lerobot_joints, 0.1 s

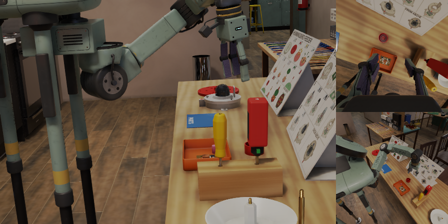R joints -38 118 65 108 63 104 81, 609 -157 1052, 12 6 -99, 35 -94 -1, 67. Torso joints 602. Base. Camera 490 -1420 1291, -5 96 -26, 100 4 -6
{"j1.pos": -38.3, "j2.pos": 118.1, "j3.pos": 65.3, "j4.pos": 108.4, "j5.pos": 62.7, "j6.pos": 103.6, "j7.pos": 81.4, "grip.pos": 55, "t1.pos": 602.1, "forward.pos": 0.0, "left.pos": 0.0, "turn_left.pos": 0.0}

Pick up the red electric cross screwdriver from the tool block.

{"j1.pos": -27.2, "j2.pos": 117.3, "j3.pos": 67.0, "j4.pos": 104.5, "j5.pos": 65.6, "j6.pos": 104.1, "j7.pos": 82.0, "grip.pos": 55, "t1.pos": 602.0, "forward.pos": -0.1, "left.pos": 0.2, "turn_left.pos": 0.0}
